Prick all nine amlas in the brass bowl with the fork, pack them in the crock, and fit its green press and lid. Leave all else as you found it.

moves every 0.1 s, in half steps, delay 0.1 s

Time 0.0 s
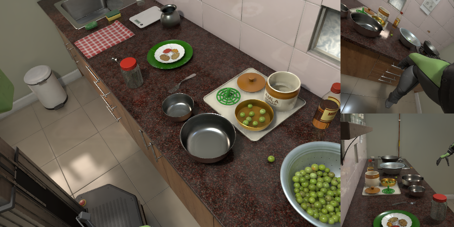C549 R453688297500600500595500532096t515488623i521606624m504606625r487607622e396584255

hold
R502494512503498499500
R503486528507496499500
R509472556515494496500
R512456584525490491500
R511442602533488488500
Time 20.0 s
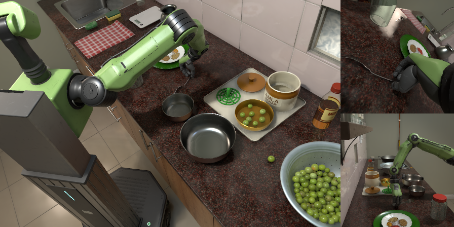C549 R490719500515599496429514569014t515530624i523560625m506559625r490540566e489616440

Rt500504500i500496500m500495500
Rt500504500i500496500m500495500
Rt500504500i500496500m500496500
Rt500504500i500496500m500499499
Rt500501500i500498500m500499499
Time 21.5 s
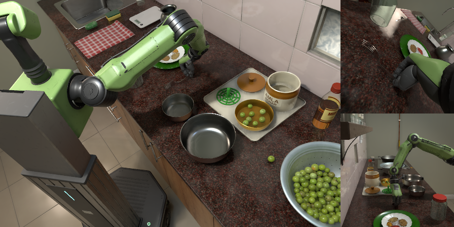C549 R490719500514599496429513569000t515539623i524552625m506550625r490540560e489616439

R503456497511490511500r500501498
R502462496509490508500
R501476498505494504500r500501498
R500486500501496503500
hold
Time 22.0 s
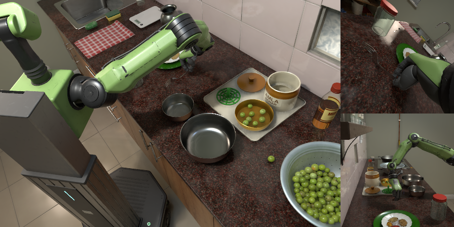C549 R490710500507600504423503564000t515539623i524551624m505550625r490542557e491615433

R499496497502500501500
hold
hold
hold
R499500502
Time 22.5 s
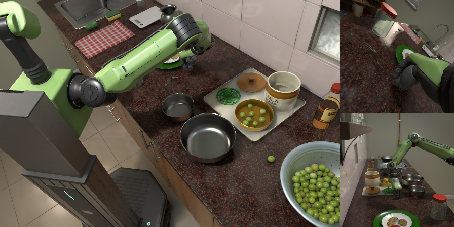C549 R490709500506600505423502563000t515539623i524551624m505550625r490543556e491615432

R499494502
R500482500e499482502
R500466500e499466502
R498454499e500456500
R498446499i497490496m500492496r500501500e500454500
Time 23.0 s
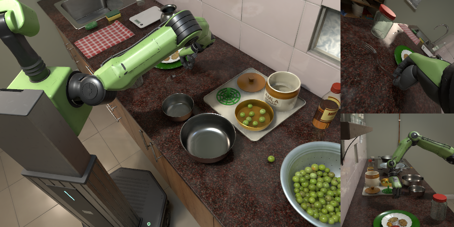C549 R491706500506600505423502563000t515539623i524551624m505550625r490543556e491611432

R499444497e500452500
R501448498e500454500
R501450498e500454500
R499454497e500454500
R499454497e499454502
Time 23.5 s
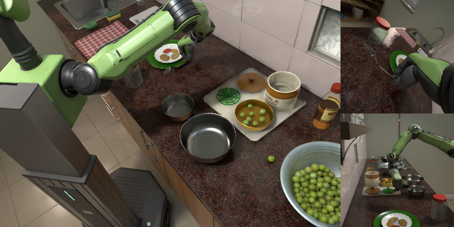C549 R490692500505600505422501563000t515539623i524551624m505550625r490543556e491598432

R499452497e499454502
R499452497e499454502
R499454497e500454500
R499452497e500454500
R499454497e499454502
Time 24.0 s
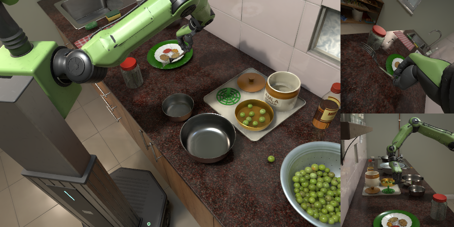C549 R490680500505600505422501563000t515539623i524551624m505550625r490543556e491586432

R501464498e501458503
R499480497e501472503
R498492499t500517493i497490495
hold
hold
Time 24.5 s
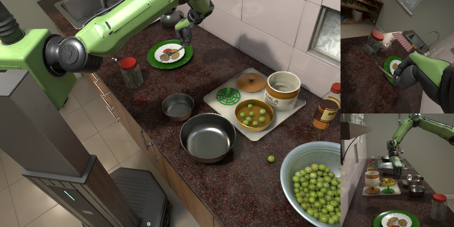C549 R490672500506600505423502563000t515539623i524551624m505550625r490543556e491577432

hold
hold
B498500500
B489500500
B474500502
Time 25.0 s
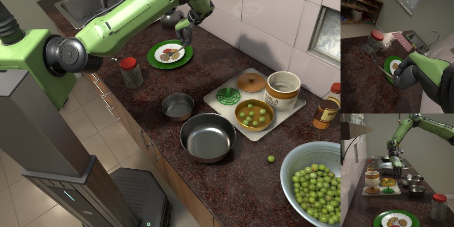C549 R491672499506600504423502564000t515539623i523550624m505550625r490543556e491578431

B459499509
B449498515
B445498513
B446498511
B455498509
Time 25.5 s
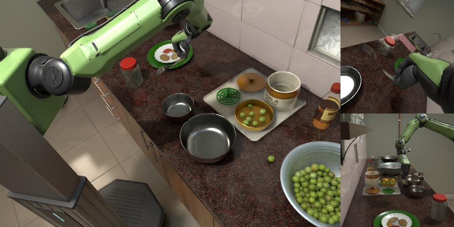C549 R486672474506600505423502564000t515539623i523550624m505550625r490543556e487578410

B468498508
B485498505
B493498498
B491498481
B482498463
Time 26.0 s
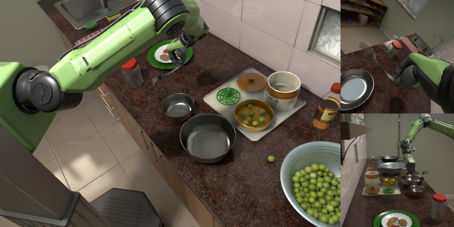C549 R482672465506600505423502563000t515539623i523550624m505550625r490543556e483578397

R503496488 B474499447
B467500435
R499496493 B462500428
B461501426
B461501425
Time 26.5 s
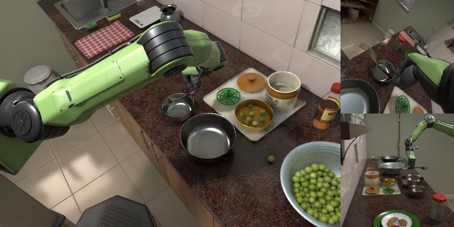C549 R496672422507600503437501578000t515539623i523550624m505550625r490543556e483578361

R500500500 B463501427
B467501435
B473500444
R499500506 B480500459
R498500510 B489499475
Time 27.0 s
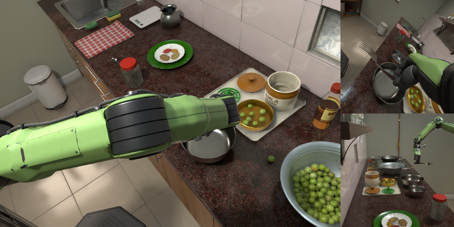C549 R500672373507600502456501590000t515539623i523550624m505550625r490543556e474578315

Ri497489495m500493497
R501500507
hold
hold
hold
